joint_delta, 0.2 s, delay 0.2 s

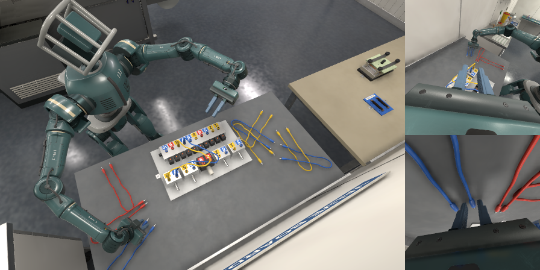R joints 85 57 -107 57 -50 71 84, 528 -405 902, 5 48 -88, -100 10 0, 23. L joints 109 21 -108 37 -6 87 -79, 601 80 1261, -10 -91 -40, -99 11 0, 23. Torso joints 428. Base. Camera 814 -380 1955, -24 44 -87, 87 50 1

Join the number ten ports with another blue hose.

R487495503488506496486500 L500499500498500501500500 B500500500
